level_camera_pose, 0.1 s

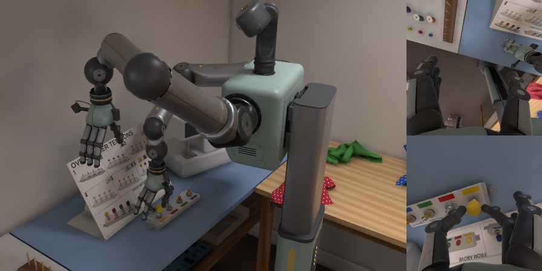R -148 975 1439, 0 100 0, -75 0 -66, 28, tips 0 -24 145, 23 78 145, 0 21 147, -23 82 144. L -270 619 1197, 0 100 0, 41 0 91, 126, tips 0 76 145, 23 -74 147, 0 -74 147, -23 -74 147. Base. Camera 1047, 1 43 90, 100 -2 0
R463744610500600500425500434028t500500500i500500500m500500500r500500500 L432655549500600500541500591126t500500500i500500500m500500500r500500500 B500500500

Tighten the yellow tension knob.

R463744610500600500465500406033t500498500i500506497m500502500r500505497
